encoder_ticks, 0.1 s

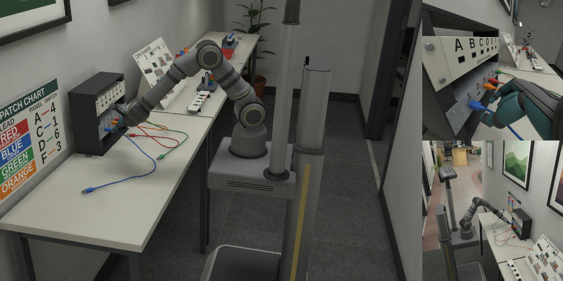R joints -20 29 1 106 102 -52 3, 575 40 104, 71 1 -71, 1 -100 0, 14, tips 12 21 105, 13 58 105, 5 37 62. Torso joints 493. Base. Camera -102 1437 797, 19 -88 -44, -98 -22 2
1817,2380,2059,3257,3212,1460,2084,14,12,21,105,13,58,105,5,37,62,493,0,0,2048

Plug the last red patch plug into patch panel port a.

1813,2254,2070,3377,3222,1459,2067,15,12,20,105,13,59,105,5,37,62,493,0,0,2048
